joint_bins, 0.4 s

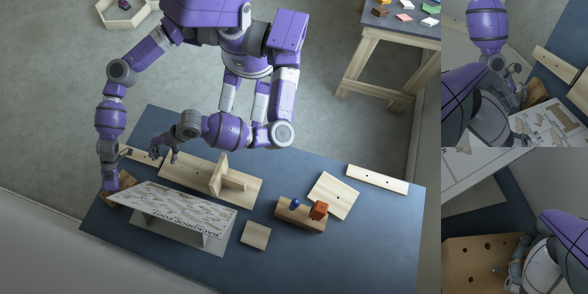R joints 98 40 -96 53 79 -28 -10, 684 -320 36, 11 -23 -97, 90 44 0, 0, tips 18 36 105, 19 54 108, 7 44 64, -10 42 57. L joints 97 17 -61 98 65 -72 -35, 543 -85 267, 50 0 -87, 10 99 6, 44, tips 16 -17 125, 21 -76 126, 4 -76 125, -13 -77 122. Torso joints 422. Base. Camera 797 311 1194, -35 -22 -91, -38 92 -8

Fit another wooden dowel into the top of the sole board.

137 132 120 136 129 125 134 1 128 128 128 128 128 128 128 129 127 128 129 127 127 128 128 128 128 129 128 116 128 128 128 128 128 128 128 128 128 128 128 128 129 128 128 128
